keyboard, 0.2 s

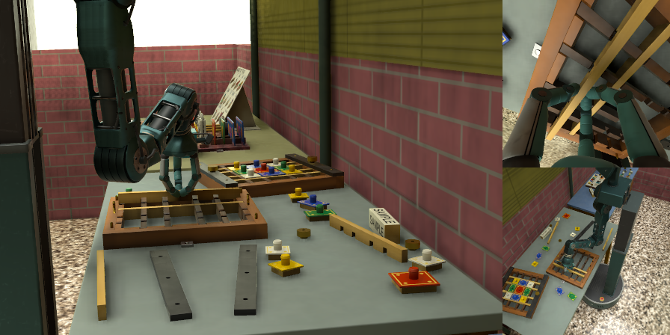R -185 379 1705, -3 100 2, 18 2 -98, 7, tips 0 -20 152, 7 4 148, -6 3 150. Base. Camera 438, -1 19 98, 100 3 0

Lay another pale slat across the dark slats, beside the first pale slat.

> d2 f4 x7
